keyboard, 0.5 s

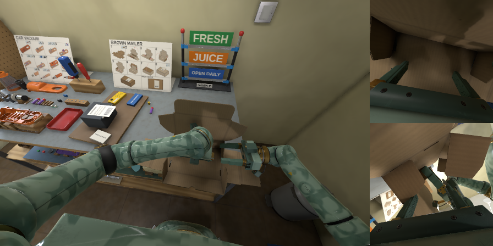R 153 467 237, -98 13 13, -17 -27 -95, 70. L 43 521 245, 4 97 24, 98 0 -17, 110. Base. Head 8 50. Camera 1336, 0 77 64, 100 0 0

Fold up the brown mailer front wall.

R> x1 L> a4 r24 s22 k7 q3 j1 x37
